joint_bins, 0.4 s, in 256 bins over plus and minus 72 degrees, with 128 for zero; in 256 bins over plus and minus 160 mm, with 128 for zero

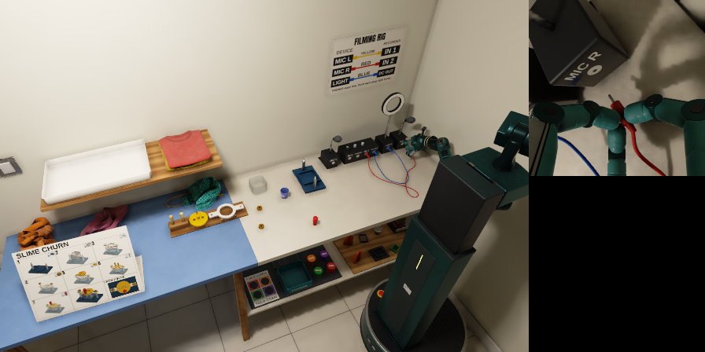R joints -62 50 50 -121 50 -69, 305 668 839, -5 56 -82, 32 -77 -55, 8, tips 0 -6 135, 15 9 136, -11 6 136. Torso joints 536. Base. Camera -1076 -577 2196, 27 69 -68, 92 -38 -2

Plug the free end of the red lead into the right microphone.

128 124 132 132 119 129 0 128 128 128 128 128 128 128 128 128 128 128 128 128
